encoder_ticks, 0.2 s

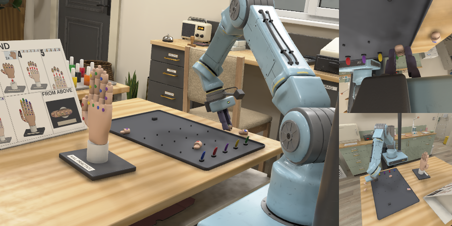R joints 31 51 -2 85 -40 79 -52, 471 -328 45, -46 -6 -89, 12 -99 0, 18. Torso joints 503. Base. Camera -269 901 466, 60 -75 -27, -76 -64 10
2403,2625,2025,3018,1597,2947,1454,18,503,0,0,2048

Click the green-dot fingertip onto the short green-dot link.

2399,2573,2023,3011,1576,3014,1467,0,501,0,0,2048
